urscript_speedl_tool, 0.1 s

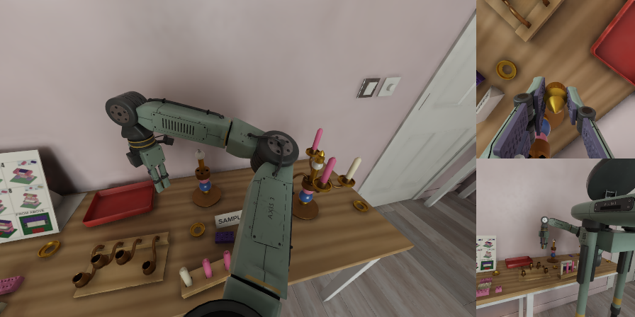R -260 375 376, 0 100 0, -81 0 59, 26. Base. Camera 561, 0 59 80, 100 0 0

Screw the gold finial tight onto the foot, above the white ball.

speedl(in_tool([-0.080, -0.048, -0.134, -0.04, 0.04, -0.72]), a=5)
rq_move(220)
set_base([0.000, 0.000, 0.00])
